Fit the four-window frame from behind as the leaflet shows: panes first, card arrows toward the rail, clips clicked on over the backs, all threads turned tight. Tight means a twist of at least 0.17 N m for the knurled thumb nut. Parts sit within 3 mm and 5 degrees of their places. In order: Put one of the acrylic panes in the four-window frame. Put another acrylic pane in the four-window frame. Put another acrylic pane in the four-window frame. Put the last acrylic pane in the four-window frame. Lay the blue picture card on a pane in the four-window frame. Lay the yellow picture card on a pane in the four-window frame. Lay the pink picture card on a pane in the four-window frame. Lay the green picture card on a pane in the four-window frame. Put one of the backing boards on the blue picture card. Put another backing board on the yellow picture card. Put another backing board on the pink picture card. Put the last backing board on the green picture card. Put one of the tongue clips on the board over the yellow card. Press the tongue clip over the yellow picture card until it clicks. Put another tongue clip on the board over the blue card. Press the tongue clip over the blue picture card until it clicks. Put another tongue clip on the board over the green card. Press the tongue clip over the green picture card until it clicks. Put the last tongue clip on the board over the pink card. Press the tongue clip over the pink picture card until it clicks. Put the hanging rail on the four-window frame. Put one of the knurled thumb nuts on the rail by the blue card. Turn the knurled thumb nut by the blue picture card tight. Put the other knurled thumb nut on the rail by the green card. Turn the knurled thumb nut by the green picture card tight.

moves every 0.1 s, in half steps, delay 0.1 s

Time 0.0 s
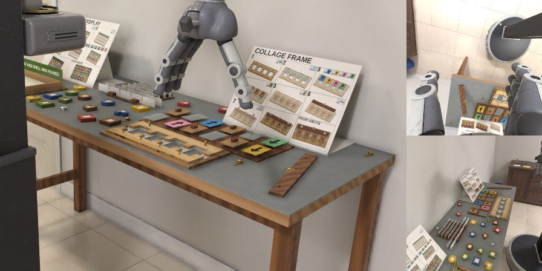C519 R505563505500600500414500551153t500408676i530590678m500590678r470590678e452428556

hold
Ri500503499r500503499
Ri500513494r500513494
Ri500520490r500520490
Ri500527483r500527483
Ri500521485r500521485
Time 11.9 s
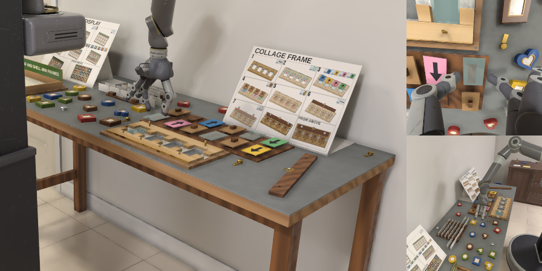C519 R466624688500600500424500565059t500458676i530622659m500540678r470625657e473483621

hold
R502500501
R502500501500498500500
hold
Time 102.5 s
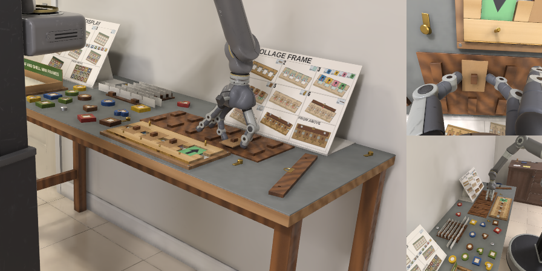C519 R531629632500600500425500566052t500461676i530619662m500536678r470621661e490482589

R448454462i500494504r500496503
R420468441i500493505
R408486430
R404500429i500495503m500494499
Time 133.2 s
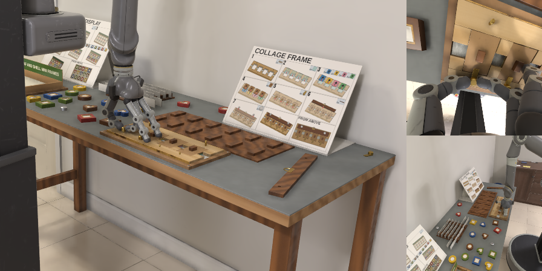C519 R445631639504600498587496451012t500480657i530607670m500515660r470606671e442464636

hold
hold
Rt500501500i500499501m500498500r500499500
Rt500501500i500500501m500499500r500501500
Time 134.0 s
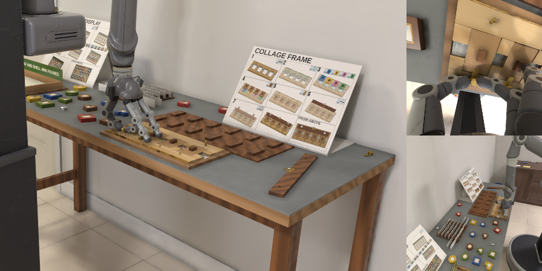C519 R445632639504600498587495452016t500478658i530609669m500517660r470608670e442464636

Rt500499500r500499500
Ri500497501r500500499
R499496502r500501498
R500484500r500501498
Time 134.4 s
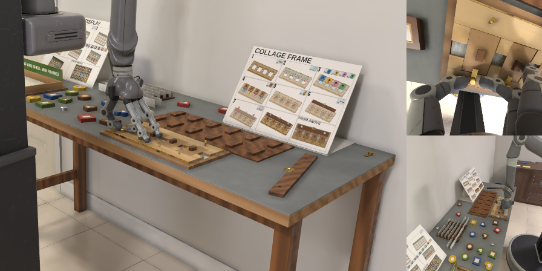C519 R445631639504600497587495452020t500476657i530607670m500520660r470606672e441463637

R498480499503500504500r500502497
R497484496504500506500i500504497m500501500r500508494
R499492497503500508500i500511493r500508494
R501500498502500505500i500512492r500515490
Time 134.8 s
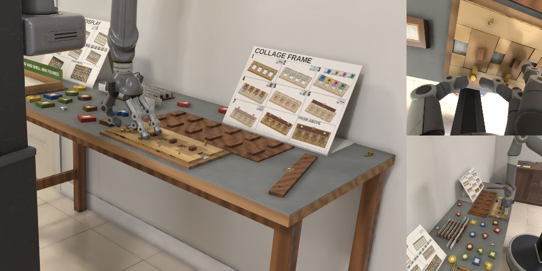C519 R445628639501600499588498452021t500476657i530609668m500520660r470607670e444460633

Ri500511492r500514490
Ri500507494r500510492
Ri500505496r500505495
Ri500503497r500503497
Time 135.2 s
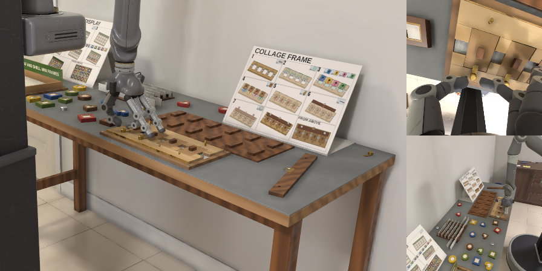C519 R445628639500600500588500452021t500476657i530621660m500521660r470621660e445460632

Rr500505496
Rt500505500i500501499m500496500r500505496
hold
Rm500496500
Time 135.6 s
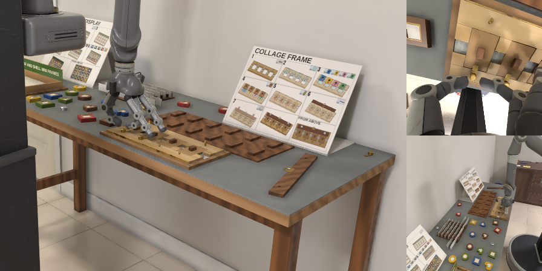C519 R445628639500600500588500452020t500477658i530624657m500520660r470624658e445460632

Rt500504500m500496500
Rm500496500
Rt500503500m500496500
Rt500504500m500496500
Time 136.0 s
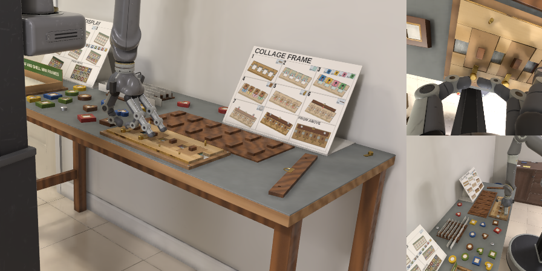C519 R445628639500600500588500452009t500483658i530625657m500514660r470623658e445460632

Rt500504500m500496500
Rt500504500m500496500
Rt500504500m500496500
R500504500t500504500m500497500
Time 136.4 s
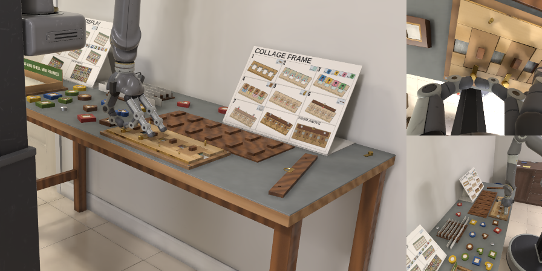C519 R445628639500600500588500452001t500486658i530625657m500510660r470623658e445460632

R500512500t500500499m500499500
R499518502t500501499i500496503m500497499r500499500
R500520500t500501499i500493506r500497503
R500528500t500503499i500493506m500494498r500496503
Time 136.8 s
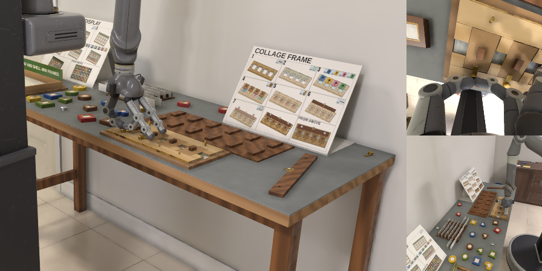C519 R445629639500600500588500452000t500488657i530624658m500509659r470622659e446462632

R500534500t500505499i500492506m500492497r500495504
R500534500i500492506r500493506
Rt500504501i500492506r500492506
R500520500i500492505
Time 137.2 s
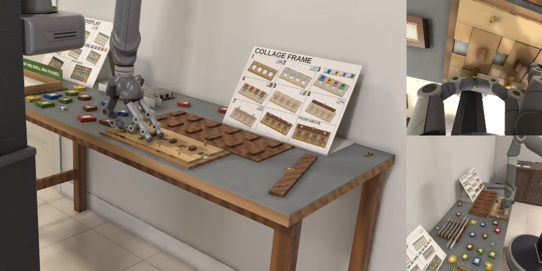C519 R445630639500600501588500452000t500488654i530614665m500510656r470616665e448463632

R500500500i500492505r500496503
R500482500i500492505
R500466500i500492505
R500464500
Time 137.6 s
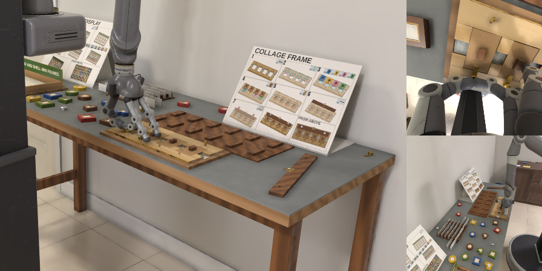C519 R445629639500600500588500452000t500489657i530606671m500507659r470608670e446461632

R501480498
R501494498
Rt500504498i500499500
Rr500499500
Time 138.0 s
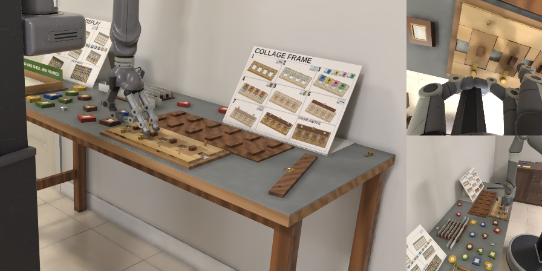C519 R445624639500600500588500452000t500489657i530600675m500507659r470608670e442456631

R500498500i500501499m500494497r500500499
R500490500t500498500i500509495m500500499r500506496
R500484500t500490501i500516490m500510500r500514490
R500482500t500486502i500522485m500515501r500513490
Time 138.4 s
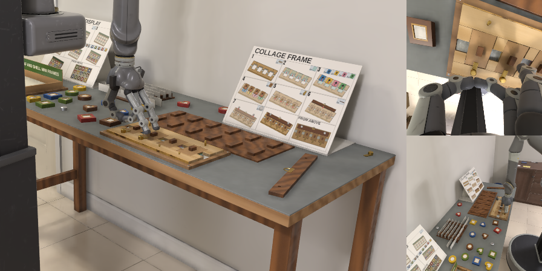C519 R445622639500600500588500452000t500487657i530604672m500508659r470612668e440454630

R498484499t500489501i500516489r500510491
Ri500510491m500508501r500505496
R500498500m500503500r500505496
Ri500504496r500505496
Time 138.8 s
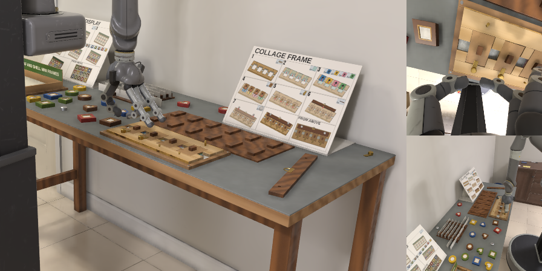C519 R445620639500600500588500452023t500476658i530622660m500522660r470620661e438452630

Ri500503497
Ri500503497 B501500499
B504500492
Ri500503497 B510500480
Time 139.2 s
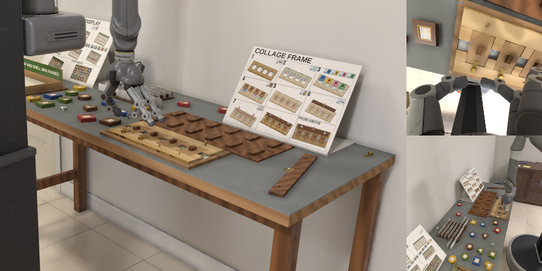C519 R445620639500600500588500452025t500475658i530619662m500523660r470624657e438452630

R503502499i500506495 B517499467
B524499456
Ri500505496 B529499448
R502500501i500503497 B533498440
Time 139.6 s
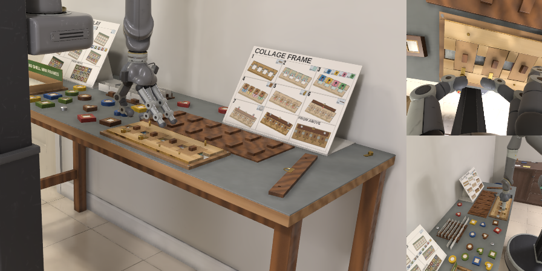C519 R460620639500600500582500442025t500475658i530623659m500523660r470625657e455452632

B536498432
R502500499 B538497428
B540497426
B540497427
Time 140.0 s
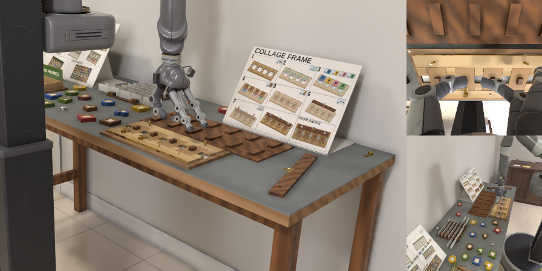C519 R488620636500600500567500426025t500475658i530625657m500523660r470625657e482452629

B539497428
B537497431
B534498437
B530498446
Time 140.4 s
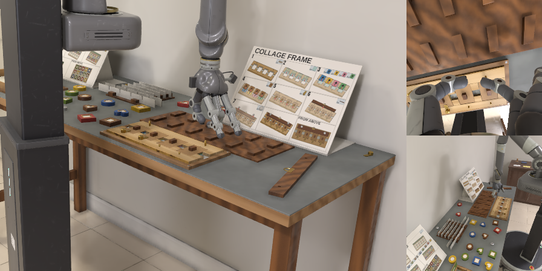C519 R512620628500600500551500414025t500475658i530625657m500523660r470625657e502452624

B525499454
B520499464
B513499475
B506499487
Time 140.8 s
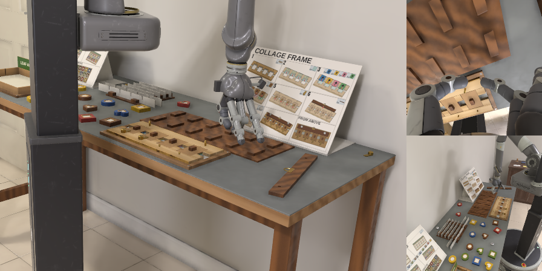C519 R530620619500600500538500407025t500475658i530625657m500523660r470625657e520452616

R497498503
hold
hold
hold
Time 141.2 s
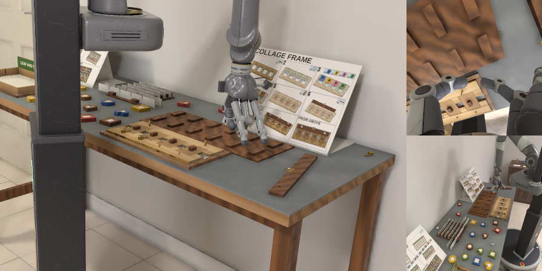C519 R531620618500600500537500407025t500475658i530625657m500523660r470625657e520452616

R520500496502496498500 B500500500
R543500490501490496500
R572500484503484493500
R596500479504480489500
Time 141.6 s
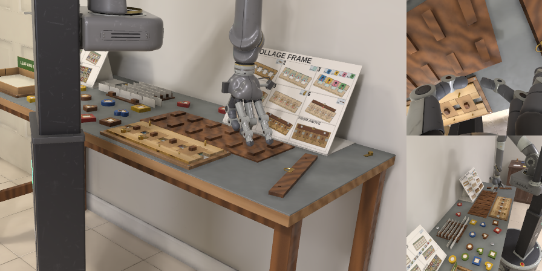C519 R535620617501600500540500408025t500475658i530625657m500523660r470625657e521453614

R613500473503478487500
R617500472505476487500
R617502474505476487500
R617502474508476488500
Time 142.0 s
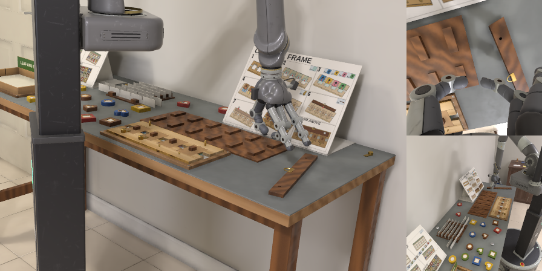C519 R559620612509599504555498416025t500475658i530625657m500523660r470625657e526456606

R619500473508476488500
R619500471507476486500
R617500472510476488500
R617500474510476488500
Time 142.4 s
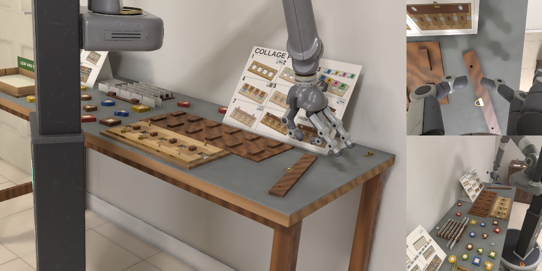C519 R588620605517598512571496430025t500475658i530625657m500523660r470625657e534465589

R619500473510476488500
R618502480512478489500
R615506503510482492500
R607510531506486492500
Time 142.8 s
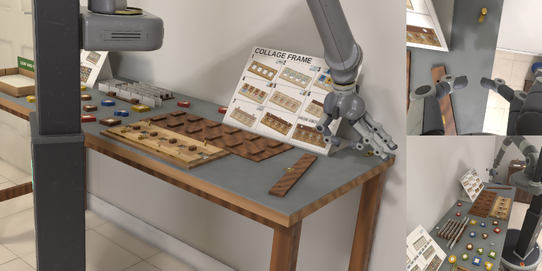C519 R611620600521595522581495442025t500475658i530625657m500523660r470625657e538475580

R593512567505492495500
R579514589
R567518598
R554520596
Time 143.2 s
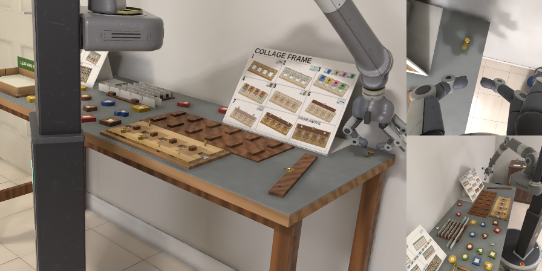C519 R634623614521594527585495448025t500475658i530625657m500523660r470625657e544498591

R530518579
R511516557
R501510531
R499504513
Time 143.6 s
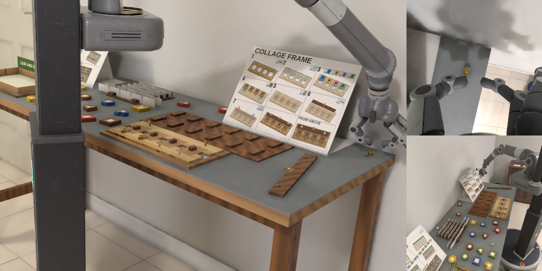C519 R640627628522594526585495448025t500475658i530625657m500523660r470625657e544507598

hold
hold
hold
hold
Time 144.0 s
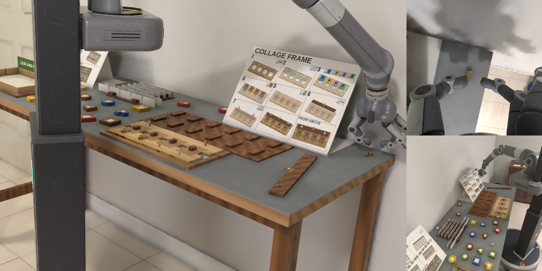C519 R640627629522594527585495448025t500475658i530625657m500523660r470625657e544507599

R496502509
R492508518
R494522518
R496536509500502500500
R498536502
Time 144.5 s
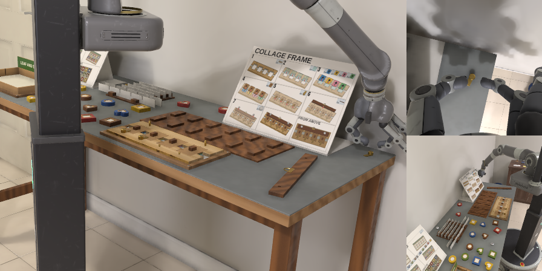C519 R639630632522594527585495448025t500475658i530625657m500523660r470625657e544508601

R498528500
R500516500500500498500
R500508500
hold
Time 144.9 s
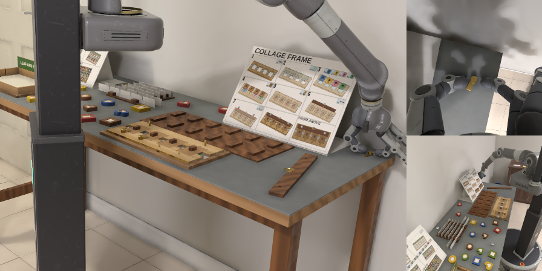C519 R639636633523594526585494447025t500475658i530625657m500523660r470625657e544514601

hold
Rt500504500m500496500
Rt500505500m500495500
Rm500495500
R500502500t500503500m500495500
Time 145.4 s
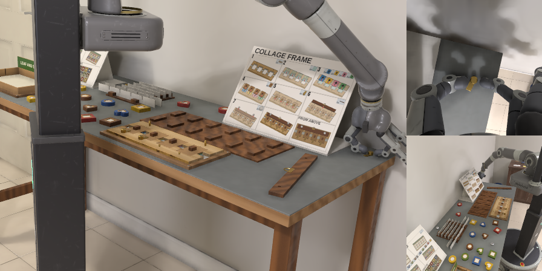C519 R639636633523594526585494447019t500478658i530625657m500520660r470625657e544514601

Rt500503500m500495500
Rm500495500
Rt500499500m500499499
Rt500500499i500495505m500497498r500496503
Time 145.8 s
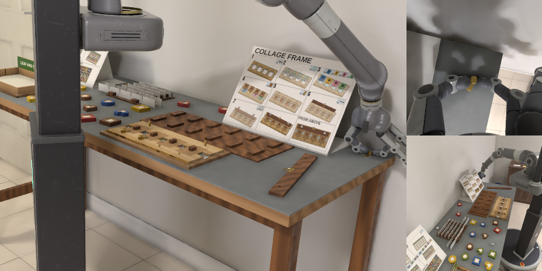C519 R639636633523594526585494447012t500480658i530625657m500515661r470625657e544514601

R500500498i500493506r500493506
R500482492t500502500i500493506m500497499r500493506
R501462477i500493505r500492506
R492448446i500494504
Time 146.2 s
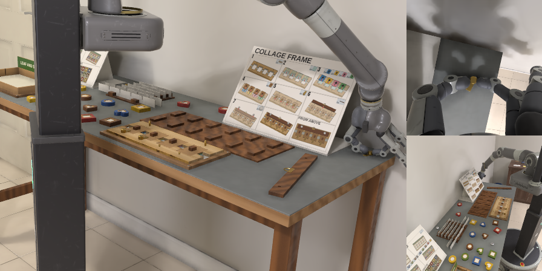C519 R639633631523594526585494447012t500480658i530618663m500514659r470618663e544509600

R473450416t500502499i500495504r500496503
R449458403i500496503r500496502
R431468403500502502500
R418478426500514502500t500502499i500499500r500498501
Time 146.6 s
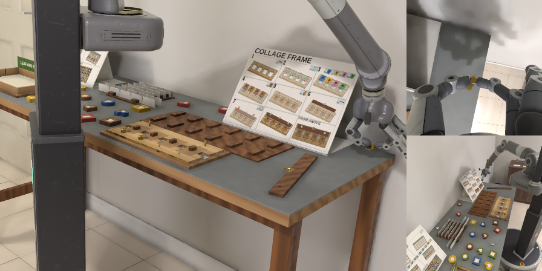C519 R633624616524594526584493447011t500480658i530613667m500514660r470612667e543494589

R411484450500526502500i500499500
R403490471500540502500i500499501m500497499r500499501
R395494487500552502500t500503499i500497502r500498502
R386498495498562502500i500496502r500497502
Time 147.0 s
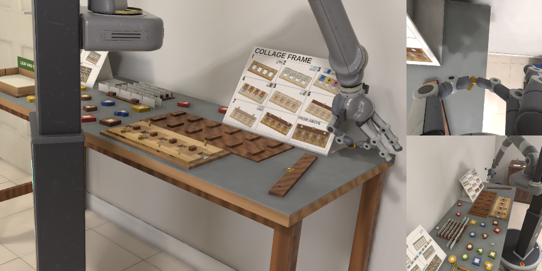C519 R614620603528593522573494432011t500480658i530610668m500514660r470610668e538475579

R383496498498566502500r500497502
R389496498498562502500i500498501m500496499r500497502
R413498497500548502500
R444502498500532502500
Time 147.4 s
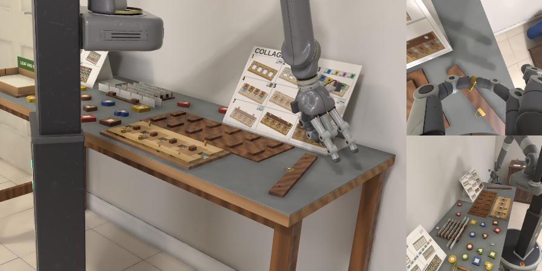C519 R589619602535594506533494406010t500481658i530606670m500514660r470607670e532463582

R473502500
R494502501498504500500t500503499
Rm500498499
Rt500502499i500502499r500502498
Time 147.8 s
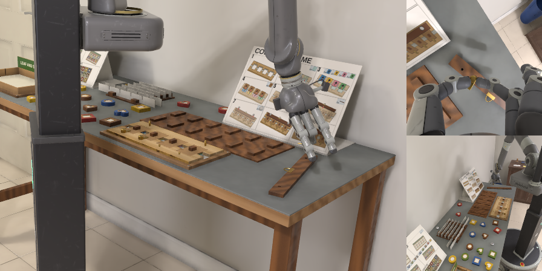C519 R581619602535594501519494402009t500481658i530606670m500513660r470606671e531461583

Ri500503498r500503498
Ri500503498
R502502491500502500500r500503498
R508506480500508500500
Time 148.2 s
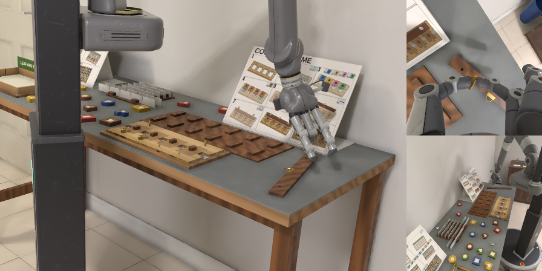C519 R581619602535594501519494402009t500482658i530609669m500513660r470609669e531461584

R516510460500516500500
R520514444500524500500
R522518434500528500500
R523520429500530500500
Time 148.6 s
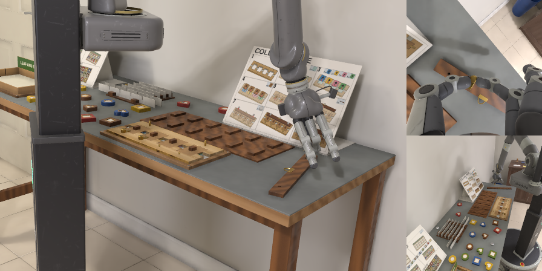C519 R585622592534594496504494400009t500482658i530609668m500513660r470610668e532463582

R521532440500524500500
R513548458500516500500
R507550478500510500500
R503540493
